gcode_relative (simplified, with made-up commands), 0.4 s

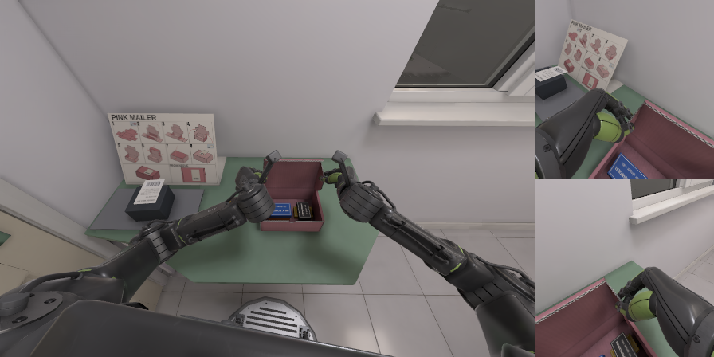R 513 -117 964, 50 51 -70, 72 -70 1, 0, tips 18 37 124, 23 55 127, 6 49 124, -10 42 56, -22 41 51. L 483 89 965, 64 -33 -70, -47 -88 0, 1, tips 19 -38 124, 25 -57 127, 6 -51 124, -10 -43 56, -22 -42 51. Base. Head 9 49. Camera 99 11 1404, 65 10 -75, 15 -99 0

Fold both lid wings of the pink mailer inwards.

T1 G91 G1 X-36.4 Y-0.9 Z-23.3 A3.2 B-10.8 C-0.2 S0.4
T1 M100 (thumb) -2.3 -0.4 -0.2
T2 G91 G1 X-34.6 Y-9.0 Z-23.9 A-0.1 B-11.1 C0.5 S0.0
T2 M100 (thumb) -2.9 0.0 -0.2
T2 M100 (index) -0.7 1.0 -1.0
